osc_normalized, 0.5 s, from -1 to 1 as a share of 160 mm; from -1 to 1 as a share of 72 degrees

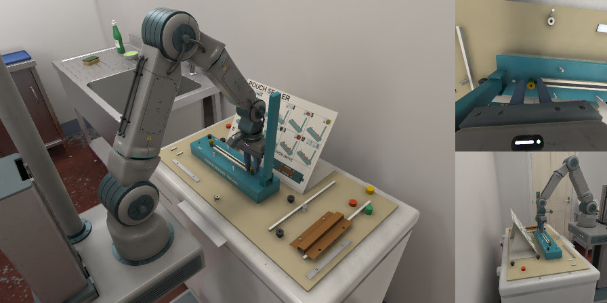R 478 27 95, 0 0 -100, -18 98 0, 25. Base. Camera -73 -601 764, 48 66 -58, 78 -62 -6

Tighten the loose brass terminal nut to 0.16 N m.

[0.000, 0.000, 0.000, -0.001, -0.001, 0.243, 0.77, 0.000, 0.000, 0.000]
